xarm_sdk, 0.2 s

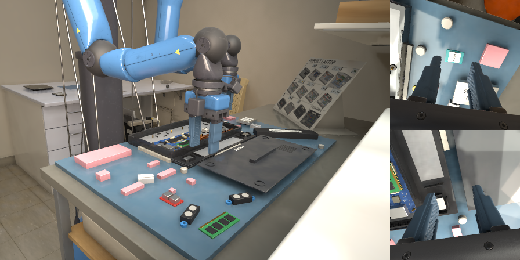R 520 -111 61, -1 1 -100, 100 -1 -1, 48. L 333 246 69, 0 0 -100, -11 99 0, 38. Base. Camera 879 -573 277, -62 73 -30, 75 66 5
right.set_servo_cartesian([519.6, -111.1, 60.8, -179.7, -0.4, 89.4])
right.set_gripper_position(432)
left.set_servo_cartesian([332.7, 245.8, 69.3, 179.9, 0.1, -173.6])
left.set_gripper_position(345)
base.move(0.0, 0.0, 0.0)

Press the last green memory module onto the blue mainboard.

right.set_servo_cartesian([572.4, -154.7, 61.3, -180.1, -0.2, 88.7])
left.set_servo_cartesian([332.6, 245.8, 69.2, 179.9, 0.1, -173.6])
base.move(-0.1, 0.1, 0.0)
